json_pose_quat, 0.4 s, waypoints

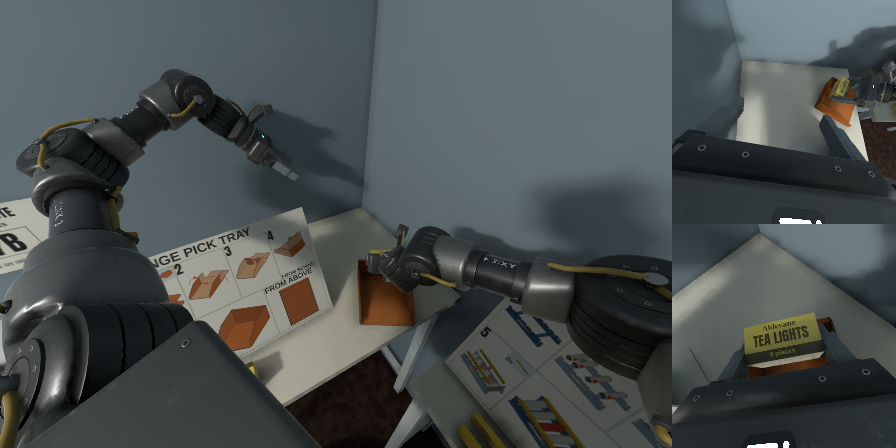R 586 236 102, 60 43 -67, 58 -81 0, 81. L 542 545 324, 59 -42 -69, -58 -81 0, 106. Base. Head 38 38. Camera 118 53 607, 63 48 -61, 61 -79 0
{"right": {"position": [0.586, 0.236, 0.102], "rotation": [0.126, -0.869, -0.278, -0.388], "gripper": 0.081}, "left": {"position": [0.542, 0.545, 0.324], "rotation": [0.119, 0.877, -0.280, 0.372], "gripper": 0.106}, "base": [0.000, 0.000, 0.000], "head": [0.656, 0.655]}

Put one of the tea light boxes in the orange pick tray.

{"right": {"position": [0.584, 0.235, 0.043], "rotation": [0.126, -0.868, -0.282, -0.389], "gripper": 0.072}, "left": {"position": [0.542, 0.545, 0.323]}, "base": [0.000, 0.000, 0.001]}
